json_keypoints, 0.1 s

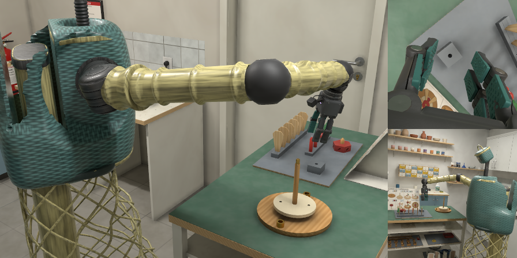R 782 -321 1040, -14 18 -97, 30 94 14, 52. Base. Camera -107 -1533 1667, 31 87 -39, 94 -34 -2
{"arm": {"points": [798.7, -342.8, 1157.3, 771.4, -354.8, 1035.6, 793.2, -286.8, 1045.4]}, "base": [0.0, 0.0, 0.000]}

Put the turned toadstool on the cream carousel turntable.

{"arm": {"points": [848.2, -303.0, 1143.3, 813.1, -308.4, 1023.1, 845.9, -244.7, 1032.4]}, "base": [0.1, 0.0, 0.000]}
